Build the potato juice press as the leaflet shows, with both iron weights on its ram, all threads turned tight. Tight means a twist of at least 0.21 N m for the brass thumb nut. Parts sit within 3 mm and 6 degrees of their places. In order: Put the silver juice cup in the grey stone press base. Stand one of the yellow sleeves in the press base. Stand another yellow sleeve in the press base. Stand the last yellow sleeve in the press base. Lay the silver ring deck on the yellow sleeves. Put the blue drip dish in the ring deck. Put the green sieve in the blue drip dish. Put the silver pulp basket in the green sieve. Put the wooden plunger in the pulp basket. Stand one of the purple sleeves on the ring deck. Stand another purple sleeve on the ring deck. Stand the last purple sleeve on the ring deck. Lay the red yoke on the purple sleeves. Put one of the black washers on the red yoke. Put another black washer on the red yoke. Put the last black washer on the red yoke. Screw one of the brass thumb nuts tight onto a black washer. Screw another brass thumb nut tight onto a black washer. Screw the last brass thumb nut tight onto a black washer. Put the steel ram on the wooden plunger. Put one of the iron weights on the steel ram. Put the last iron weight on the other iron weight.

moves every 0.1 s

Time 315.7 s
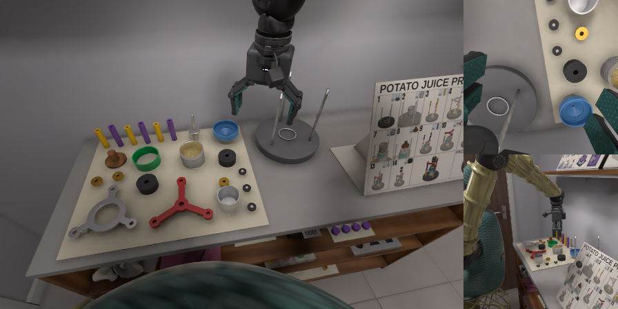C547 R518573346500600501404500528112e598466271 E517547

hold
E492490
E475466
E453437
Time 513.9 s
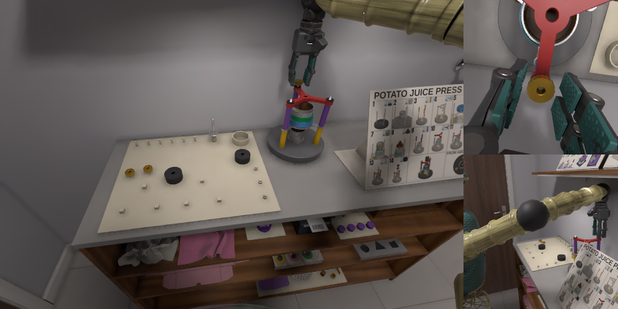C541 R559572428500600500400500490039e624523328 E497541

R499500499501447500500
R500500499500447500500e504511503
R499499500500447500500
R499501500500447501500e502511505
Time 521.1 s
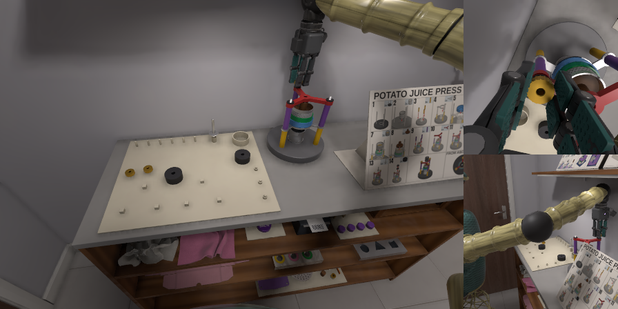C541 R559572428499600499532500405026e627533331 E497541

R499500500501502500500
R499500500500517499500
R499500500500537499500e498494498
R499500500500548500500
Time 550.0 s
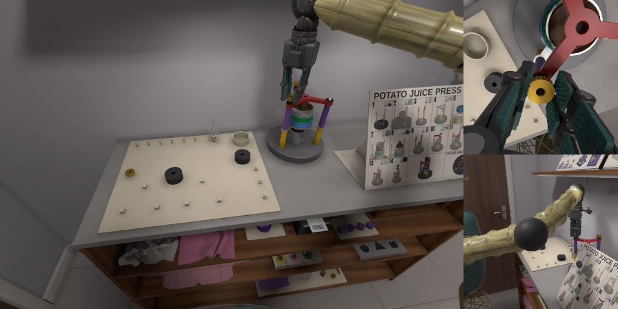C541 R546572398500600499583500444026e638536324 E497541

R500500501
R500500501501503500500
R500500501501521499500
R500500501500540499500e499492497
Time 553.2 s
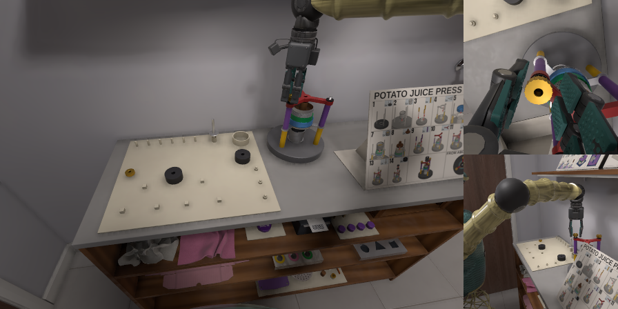C541 R546572399500600500540500592039e628503311 E497541

R500500499500479500500e504507503
R500500500500459500500e508514506
R500500500500450500500
R500500500500449500500e508517506
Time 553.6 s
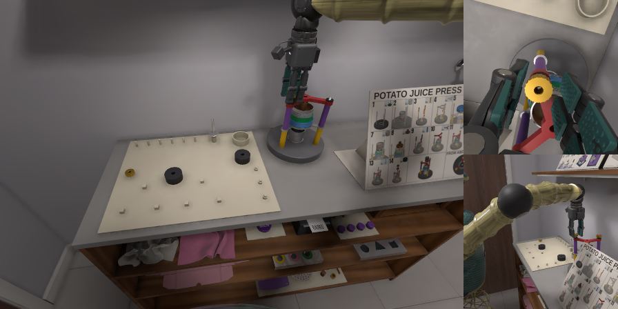C541 R546572399500600500491500600039e630508313 E497541

R499500499500449501500
R499500500500449501500e508517506
R499500500500449500500
R500500500500448500500e506516506
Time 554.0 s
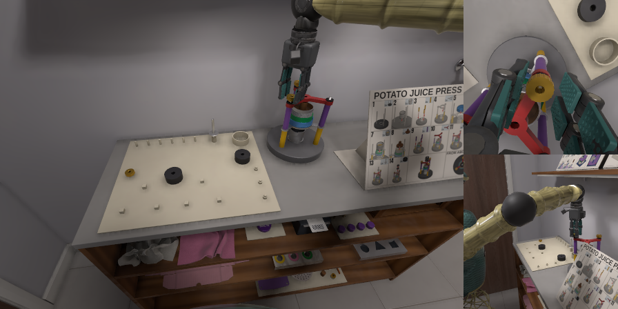C541 R546572399500600500418500558039e633514316 E497541

R499499499500448500500
R500500500500449500500e505515506
R499500500500449500500
R499501500500449501500e505514505
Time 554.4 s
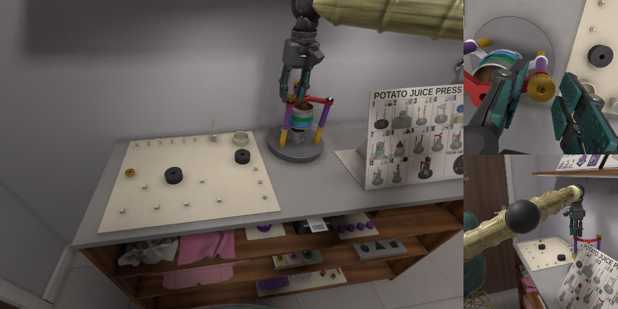C541 R546572399500600500401500484039e635520318 E497541

R500499500500448501500
R500500500500448500500e503513505
R499500499500448500500
R499500499500449500500e503513505
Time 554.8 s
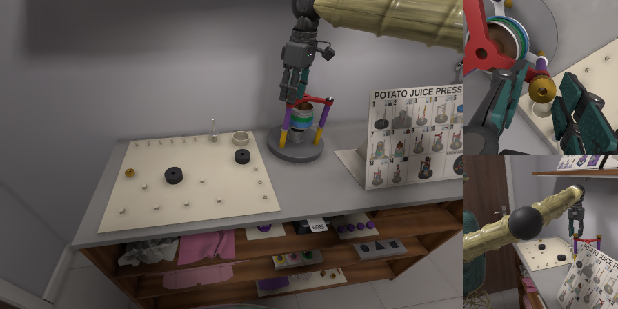C541 R546572399500600500441500419039e636526320 E497541

R500499500500449501500
R500501500500449500500e502512505
R499500500500449500500
R499500500500448500500e501511504
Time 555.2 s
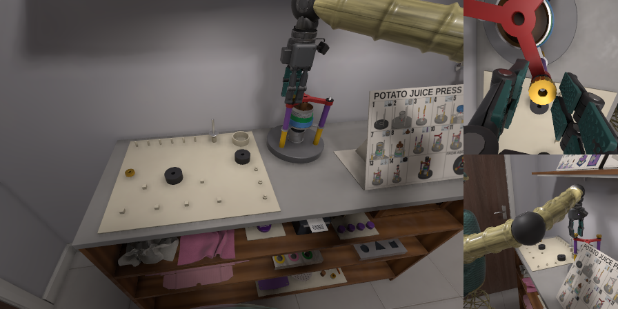C541 R546572399500600500513500401039e637531322 E497541

R500499500500448501500
R500500499500449501500e502512504
R499500500500449500500
R499500500500448500500e501510504
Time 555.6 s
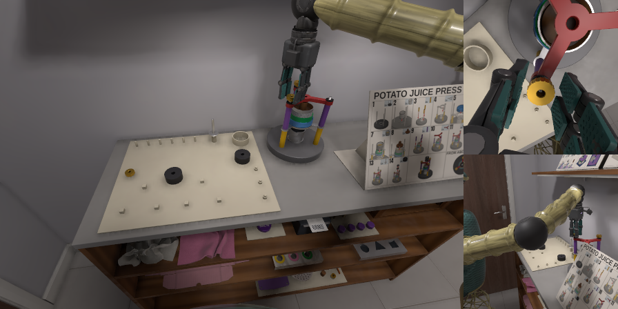C541 R546572399500600499579500439039e637535324 E497541

R499499500500449500500
R500500499500449501500e501510503
R500500499500449501500
R500500500500448500500e501510503
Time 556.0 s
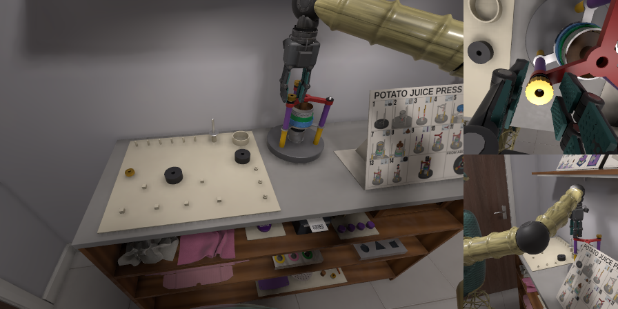C541 R546572399500600499599500511039e638539325 E497541

R499499500501448500500
R499501500500452500500e500509504
R500500500500470500500
hold
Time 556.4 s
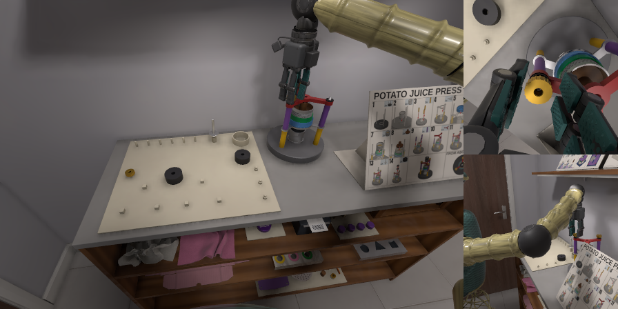C541 R546572399500600500578500562039e638542327 E497541

R499499500500499500500
hold
R499499499500500500478
hold
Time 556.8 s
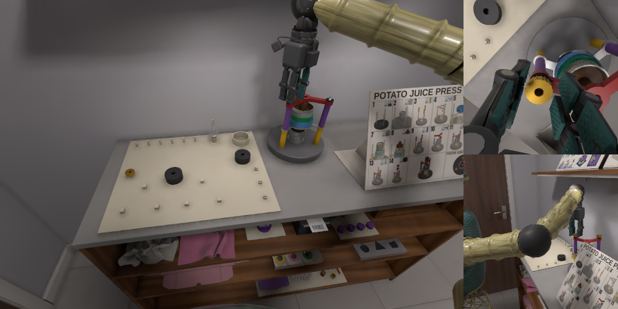C541 R546572399500600500578500562028e638542327 E497541

hold
hold
R500500501500504500500
R500500501500522500500
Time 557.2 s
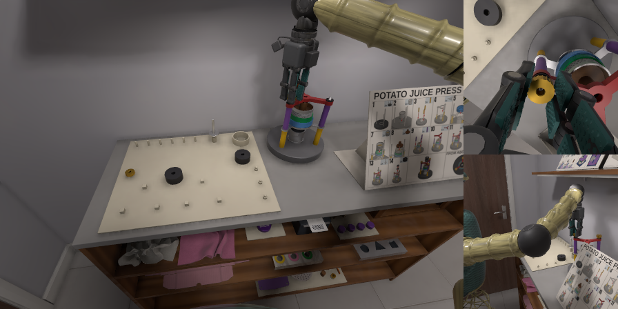C541 R546572398500600500582500558026e638542327 E497541

R500500501500541500500e500493497
R500500501500550499500e500493497
R500500501500552499500e500493497
R500500501500553499500
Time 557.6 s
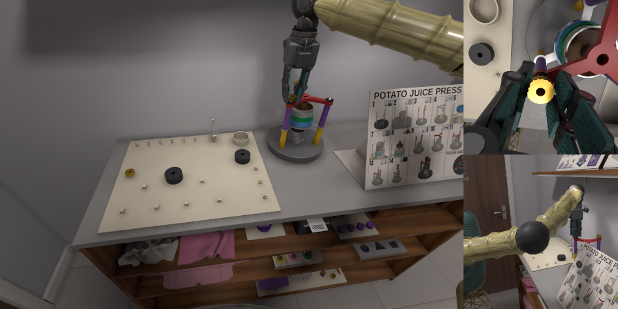C541 R546572398500600499599500488026e638539325 E497541

R500500501500552499500e499491497
R500500501500552499500
R500500501500553499500e499491497
R500500501500552499500
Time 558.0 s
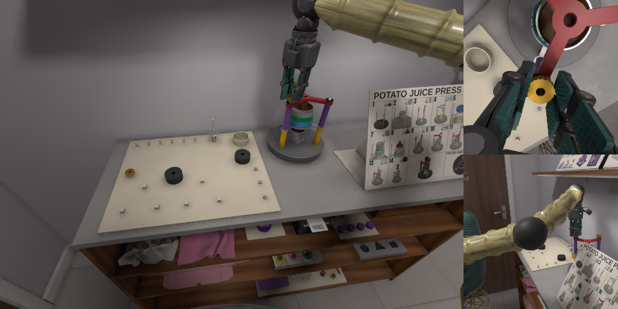C541 R546572399499600500563500422026e638535324 E497541

R500500501500552499500e498491497
R500500501500552499500
R500500501499552499500e497490498
R499500501499553499500
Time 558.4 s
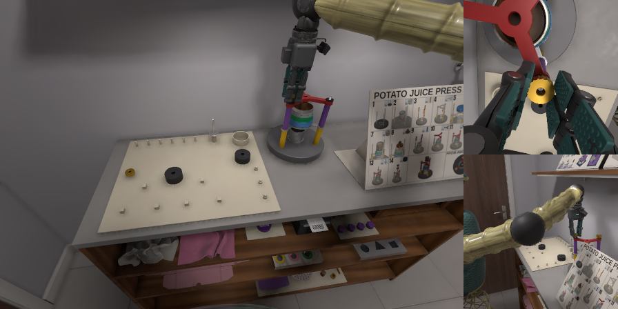C541 R546572398499600500491500400026e638531322 E497541

R499500502499553499500e497489497
R499500502500552499500
R500500502500552499500e498490496
R500500502500552500500
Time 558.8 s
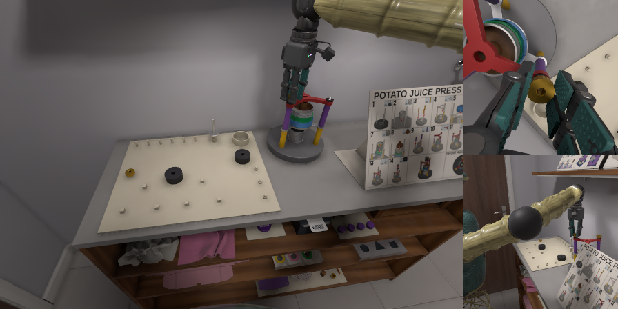C541 R546572398500600500424500435026e637526320 E497541

R500500502500553500500e497489496
R499500502500552499500
R499500502500552499500e496488496
R499500502501552499500
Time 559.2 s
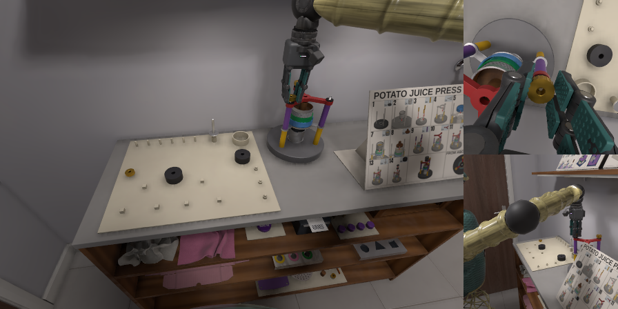C541 R546572398500600500400500507026e635521318 E497541

R500500502501553499500e496487495
R500500502500553499500
R500500502500552499500e494486495
R499500502500552499500
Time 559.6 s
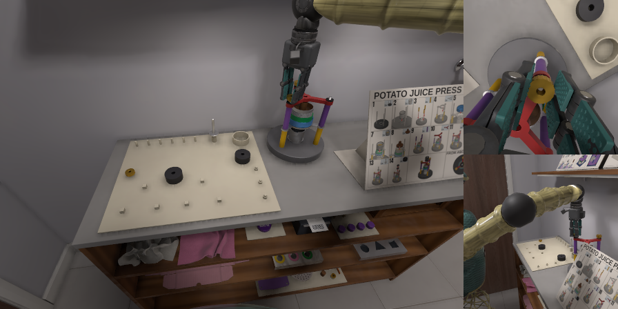C541 R546572399499600500433500574026e634515316 E497541

R499500502500552499500e493484495
R499500502500553499500e493484495
R499500502500552499500e491484495
R499500501500549499500
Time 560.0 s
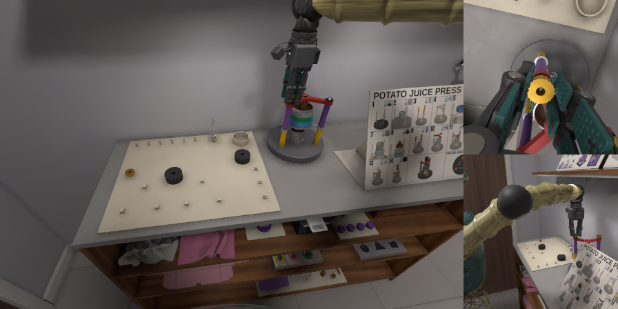C541 R546572399500600500503500600026e631508313 E497541

R499500501500544499500e491485495
R499500501500530499500
R499500502500516499513
hold
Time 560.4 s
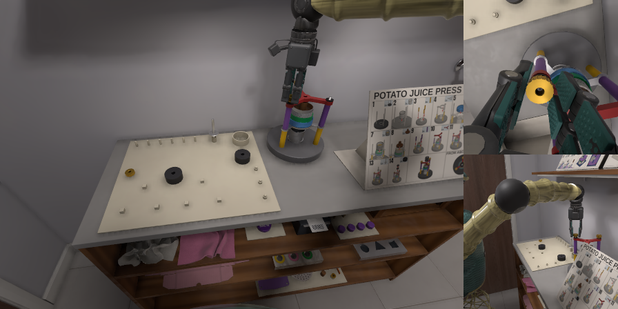C541 R546572399500600500540500592037e628504311 E497541

R499500501500502500500
R500500499
R500500499500497500500
R500500500500479500500e505509504
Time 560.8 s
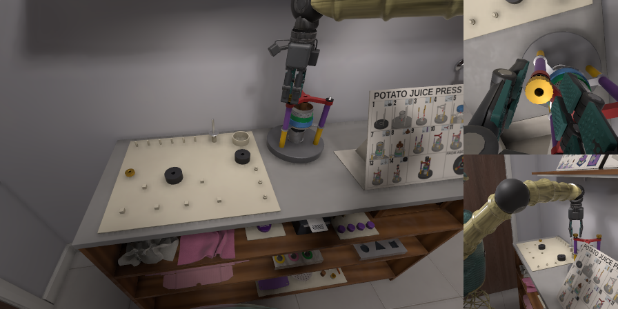C541 R546572399500600500535500594039e628504312 E497541

R499500500500459500500
R500500500500450500500e509518507
R500499499500449500500
R500500500500449500500e508517506
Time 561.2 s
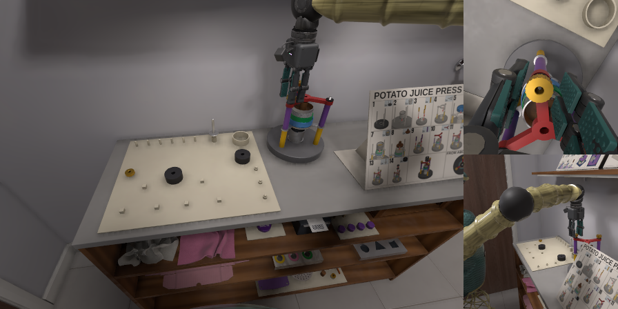C541 R546572399500600501463500593039e631510314 E497541

R499500500500449500500
R500500500500448501500e506516506
R500500500500449500500
R500500500500448500500e505515507
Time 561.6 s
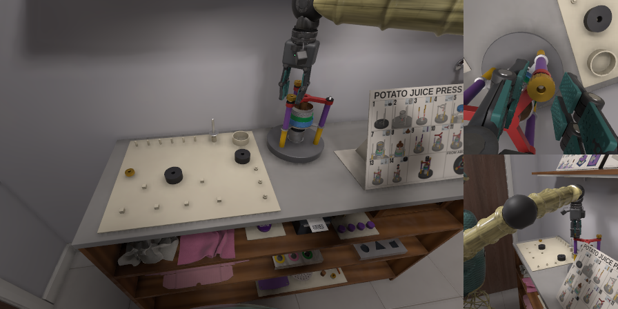C541 R546572399500600501409500541039e634516316 E497541

R499500500500448500500
R499500500500449500500e504515506
R500500499500449500500
R500500499500449500500e503513505
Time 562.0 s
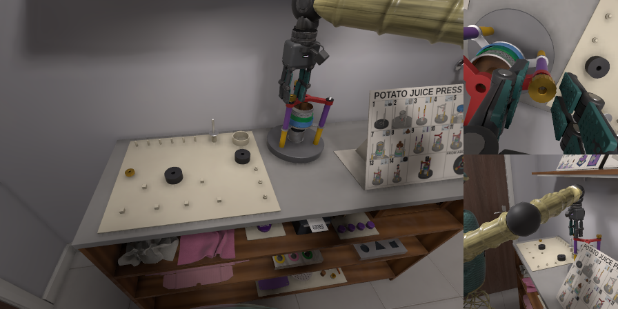C541 R546572399500600501406500465039e636522319 E497541

R499499500500449500500
R499500500500449500500e502513506
R499500500500448500500
R500500500500448500500e502512505
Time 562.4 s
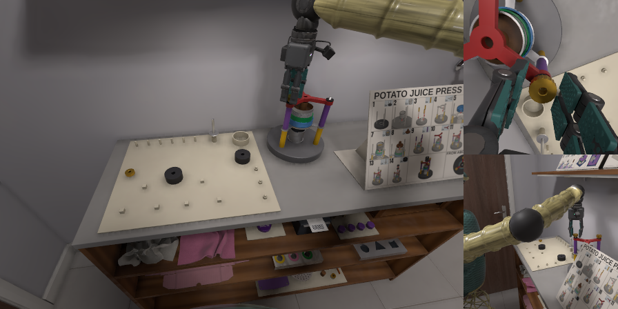C541 R546572399500600500457500410039e637528321 E497541

R500500499500448500500
R499500499500449500500e502511504
R499500500500449501500
R500500500499449500500e501511504
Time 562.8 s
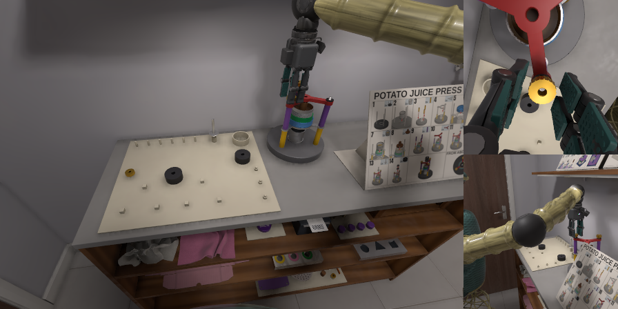C541 R546572399499600500532500405039e638532323 E497541

R500500500500449500500
R499500500500449500500e501510504
R500500499500449500500
R500500500500448500500e501511504
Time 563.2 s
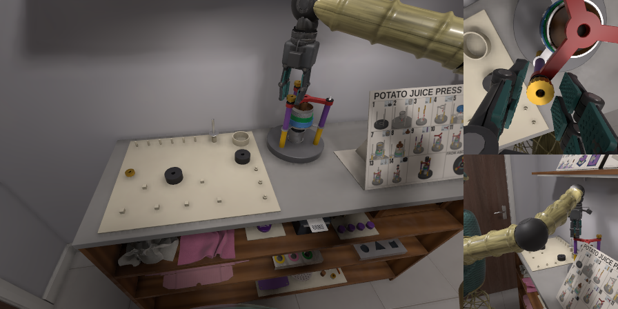C541 R546572399500600500589500455039e638536324 E497541

R499500500500448501500
R499500500500449501500e500510504
R499499500500449500500
R500500499500448500500e499508504
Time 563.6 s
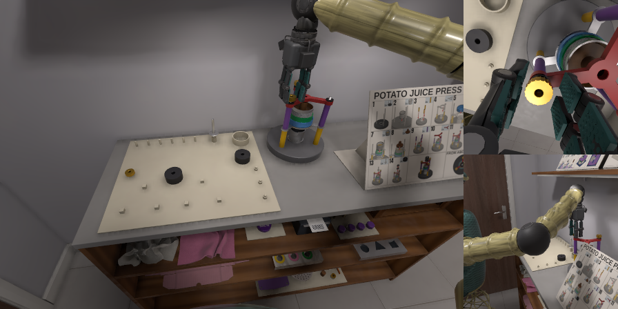C541 R546572399500600500595500530039e638540326 E497541

R499499499500452500500
R500500500500470500500
hold
hold
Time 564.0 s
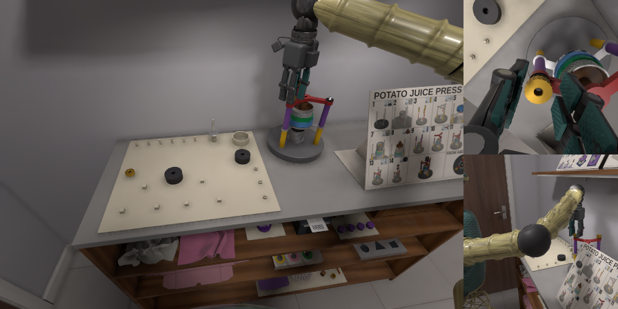C541 R546572399500600500578500562039e638542326 E497541

hold
R499499499500500500478
hold
R499500500
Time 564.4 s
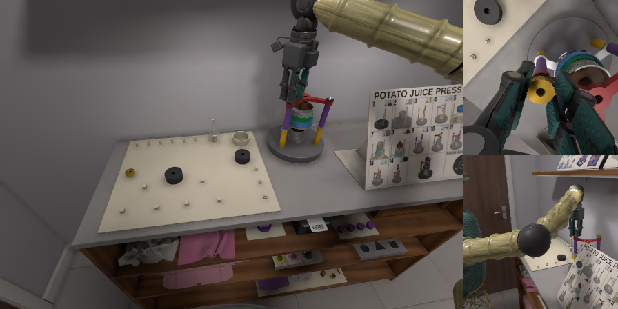C541 R546572398500600500578500562026e638542327 E497541

hold
R501500501500512500500e501502500
R501500501500533500500
R500500501500547500500e500495498
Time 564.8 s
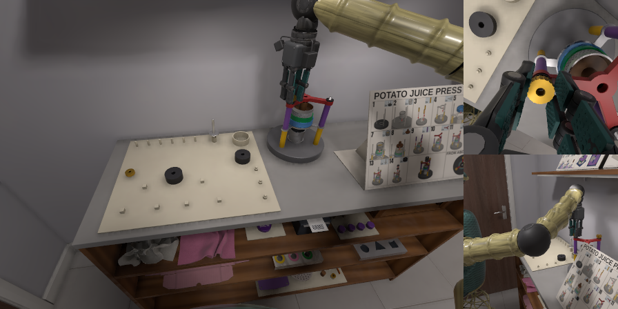C541 R546572398500600499594500535026e638541326 E497541

R500500501500551499500
R500500501500552499500e500490496
R500500501500553499500e501492496
R500500501500553499500
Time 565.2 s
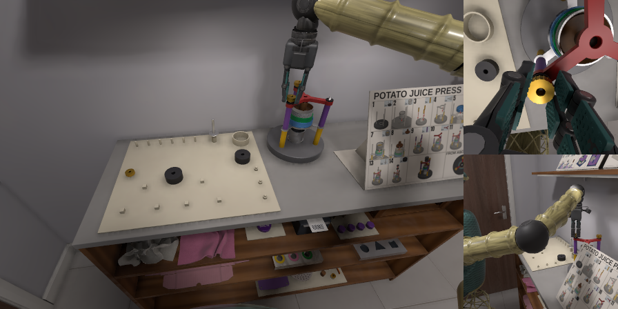C541 R546572399499600499592500460026e638538325 E497541

R500500501500552499500e499490496
R500500501500552499500
R500500501500552499500e499491497
R500500501500552498500
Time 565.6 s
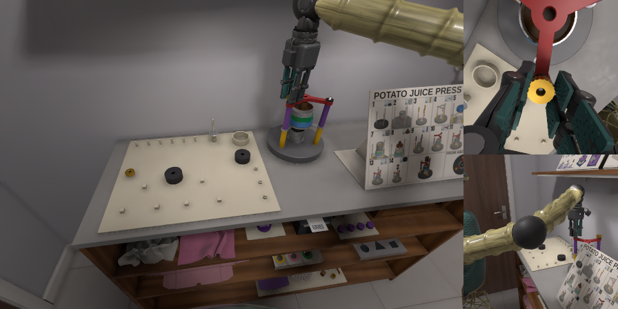C541 R546572398499600500538500407026e638534323 E497541

R500500501500552499500e497490498
R499500501500552499500
R500500501499552499500e497490497
R499500501499552499500
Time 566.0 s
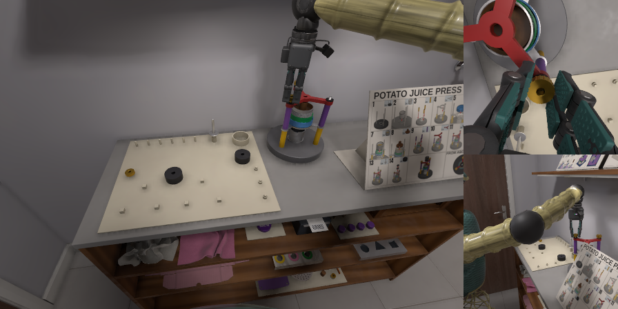C541 R546572398500600500463500407026e637529321 E497541

R499500502500552499500e497490497
R499500502500553500500
R500500502500553500500e498489496
R500500502500552499500
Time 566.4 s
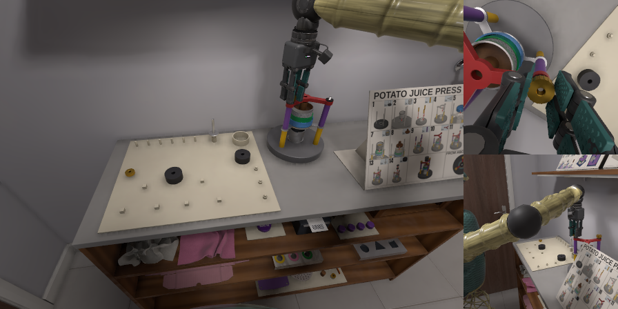C541 R546572398499600500408499460026e636525320 E497541

R499500502500552499500e496488496
R499500502500553499500
R499500502501553499500e496487495
R500500502501552499500
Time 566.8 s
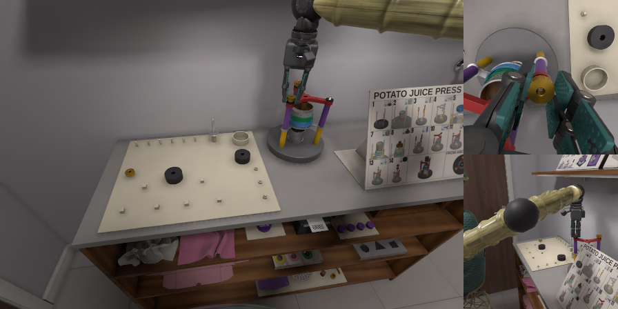C541 R546572398500600500406500535026e635519318 E497541

R500500502500552499500e495486495
R500500502500552499500
R499500502500552499500e493485495
R499500502500553499500e493485495
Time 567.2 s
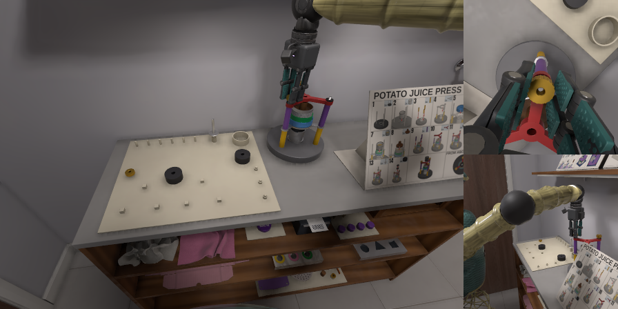C541 R546572399499600500457500590026e633513315 E497541

R499500502500553499500e492484495
R499500502500551499500
R499500502500547499500e491484495
R499500501500537499500
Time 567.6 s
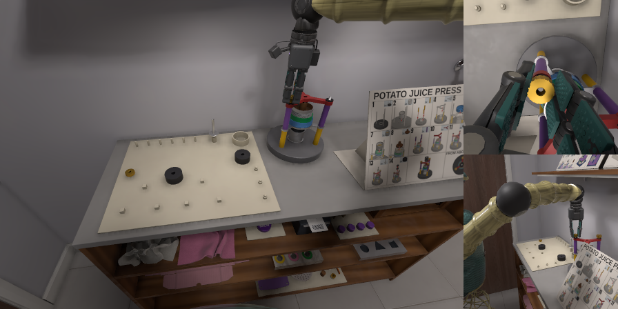C541 R546573399500600500527500596026e630506313 E497541

R500500501500522499500
R499500501500510499513
R499500502500504500500
hold
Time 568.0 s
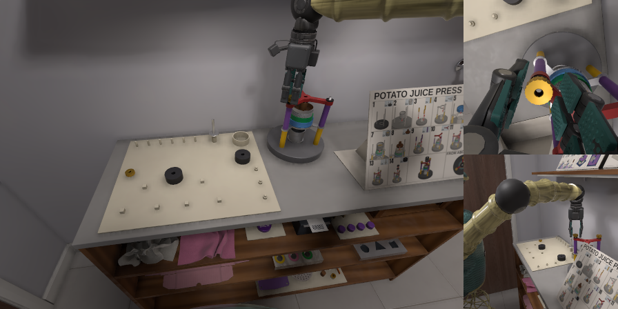C541 R546573399500600500541500591039e628504312 E497541

hold
R500500499500488500500e503506502
R500500499500468500500e507513505
R500500500500454500500e508517507
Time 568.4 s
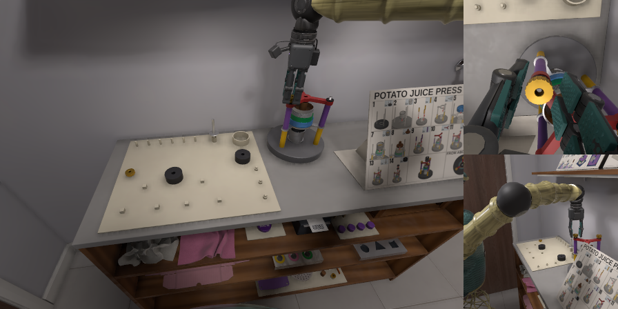C541 R546573399500600500511500599039e630507313 E497541

R500500500500449500500
R499500500500448500500e507517507
R499499499500449500500
R500500500500449501500e507516506
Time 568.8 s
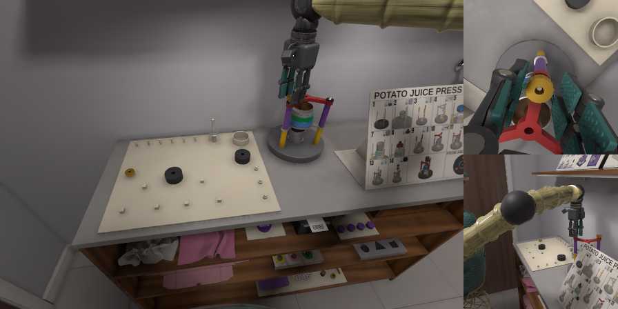C541 R546572399500600500438500578039e632513315 E497541

R500500500500449501500
R500500500500449500500e505515506
R499500500500449500500
R499500500500448500500e504514505
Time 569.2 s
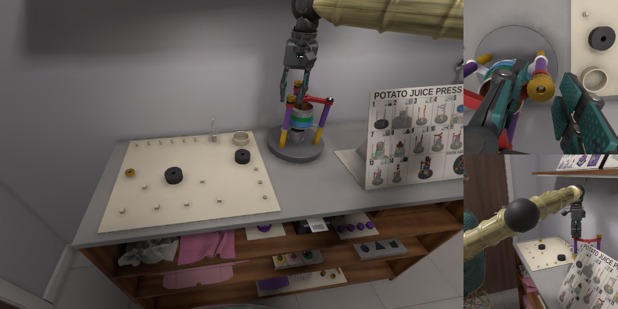C541 R546572399500600500401500513039e635519318 E497541

R500500499500449500500
R500500499500448500500e504514505
R499500500500449501500
R499500500500449501500e503513505
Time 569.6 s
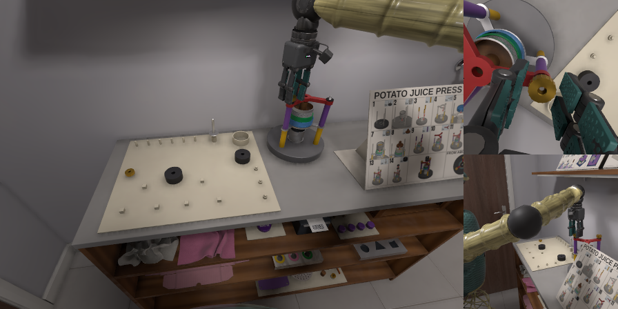C541 R546572399499600500420499440039e636525320 E497541

R500499500500448500500
R499500500500449500500e502511505
R499500500500449500500
R500500500500449500500e502512504
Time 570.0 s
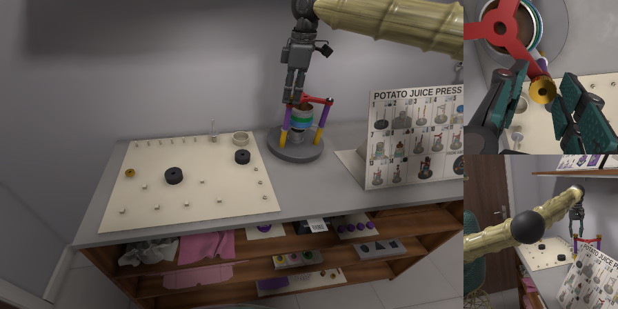C541 R546573399500600500485500401039e637530322 E497541

R500500499500449501500
R500500499500448501500e502511504
R499499500500448500500
R499500500501449500500e501510504
